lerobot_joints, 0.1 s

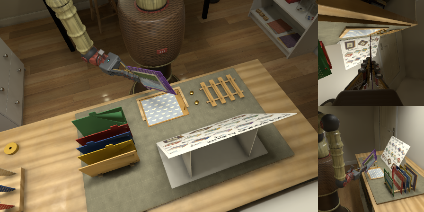R joints 64 48 33 103 73 88 6, 415 -180 139, 73 68 -1, -67 72 17, 4. Torso joints 287. Base. Camera 1005 -221 831, -51 11 -85, 28 96 -4
{"j1.pos": 63.9, "j2.pos": 48.2, "j3.pos": 33.1, "j4.pos": 102.7, "j5.pos": 73.4, "j6.pos": 88.1, "j7.pos": 6.0, "grip.pos": 3, "t1.pos": 287.2, "forward.pos": 0.0, "left.pos": 0.0, "turn_left.pos": 0.0}

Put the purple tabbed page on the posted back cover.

{"j1.pos": 62.1, "j2.pos": 47.4, "j3.pos": 33.2, "j4.pos": 100.8, "j5.pos": 72.9, "j6.pos": 88.1, "j7.pos": -1.8, "grip.pos": 0, "t1.pos": 287.2, "forward.pos": -0.1, "left.pos": 0.2, "turn_left.pos": 0.0}
